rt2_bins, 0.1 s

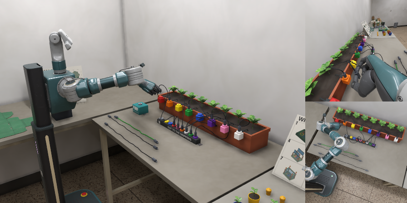R 639 -148 188, 71 -4 -70, 0 -100 6, 2, tips 18 34 106, 19 58 107, 7 46 62, -10 43 56, -22 42 50. Base. Camera -434 -1708 836, 51 78 -35, 83 -56 -4

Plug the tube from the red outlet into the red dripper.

0 138 143 125 127 117 122 255 128 128 128 128 128 128 128 127 129 128 128 128 128 128 129 128 128 128
